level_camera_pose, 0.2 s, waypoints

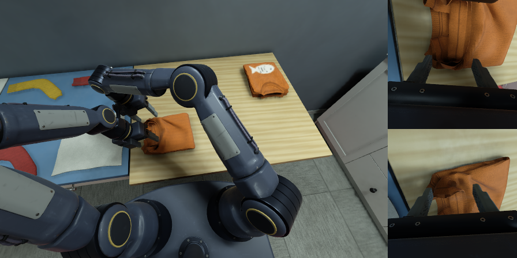R -195 591 400, 38 93 0, 92 -37 14, 71. L -179 592 286, 35 92 16, 92 -37 13, 70. Base. Camera 655, 0 87 50, 100 0 0
R451648350538593500592463514071 L455648321535592516592463513070 B500500500

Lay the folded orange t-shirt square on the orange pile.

R454646352539592500591462514071 L456647322533593515593465514070
